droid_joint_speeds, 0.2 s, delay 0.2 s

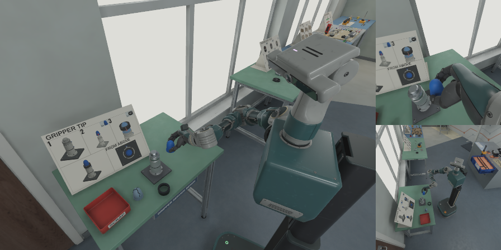R joints 43 46 -66 134 3 -98 139, 504 -106 167, 58 37 -72, 55 -84 0, 34, tips 15 19 125, 24 68 125, 6 69 126, -9 41 62, -21 39 57. Torso joints 717. Base. Camera 148 474 844, 33 -71 -63, -90 -43 1

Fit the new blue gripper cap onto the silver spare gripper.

[0.05, -0.09, 0.02, -0.08, 0.02, -0.03, -0.04, 0.66, 0.000, -0.005, 0.001, 0.000, 0.000, 0.000, 0.000, 0.000, 0.000, 0.000, -0.001, 0.005, 0.000, 0.000, 0.000, 0.001, 0.000, 0.000, 0.00]
